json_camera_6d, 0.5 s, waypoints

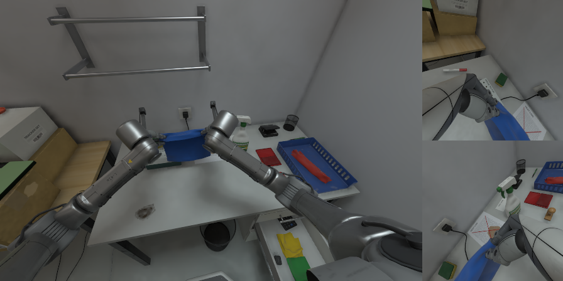R -31 -37 740, -72 18 67, 68 -1 74, 0, tips 17 42 135, 24 53 135, 6 52 136, -11 51 131. L -225 -13 713, 54 1 84, 83 -18 -53, 0, tips 18 -45 135, 26 -55 136, 6 -54 135, -11 -52 131. Base. Head -11 43. Camera 1477, 0 -73 -68
{"right": {"position": [-0.031, -0.037, 0.740], "rotation": [-0.140, -0.984, 0.109, 0.676, -0.015, 0.737], "gripper": 0.000, "thumb": [0.017, 0.042, 0.135], "index": [0.024, 0.053, 0.135], "middle": [0.006, 0.052, 0.136], "ring": [-0.011, 0.051, 0.131]}, "left": {"position": [-0.225, -0.013, 0.713], "rotation": [-0.147, -0.983, 0.106, 0.830, -0.181, -0.527], "gripper": 0.000, "thumb": [0.018, -0.045, 0.135], "index": [0.026, -0.055, 0.136], "middle": [0.006, -0.054, 0.135], "ring": [-0.011, -0.052, 0.131]}, "base": [0.000, 0.000, 0.000], "head": [-0.200, 0.749]}

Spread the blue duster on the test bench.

{"right": {"position": [-0.031, -0.039, 0.742], "rotation": [-0.140, -0.984, 0.109, 0.676, -0.014, 0.737], "gripper": 0.000, "thumb": [0.021, 0.074, 0.120], "index": [0.020, 0.036, 0.128], "middle": [0.006, 0.043, 0.131], "ring": [-0.011, 0.052, 0.131]}, "left": {"position": [-0.225, -0.013, 0.714], "rotation": [-0.147, -0.983, 0.106, 0.830, -0.181, -0.527], "gripper": 0.000, "thumb": [0.022, -0.077, 0.120], "index": [0.020, -0.036, 0.127], "middle": [0.006, -0.045, 0.130], "ring": [-0.011, -0.052, 0.131]}, "base": [0.000, 0.000, 0.000], "head": [-0.200, 0.749]}
